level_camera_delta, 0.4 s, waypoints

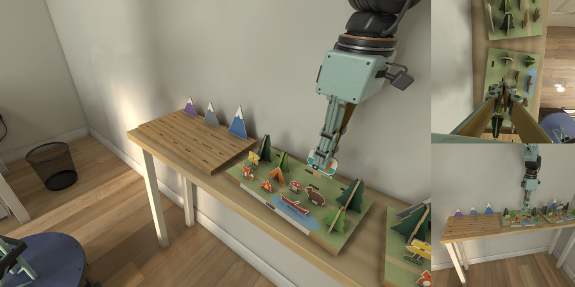R 258 309 419, -2 100 1, -75 -1 -66, 2. Camera 1184, 0 54 84, 100 0 0

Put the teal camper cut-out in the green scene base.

R500513501499500498498
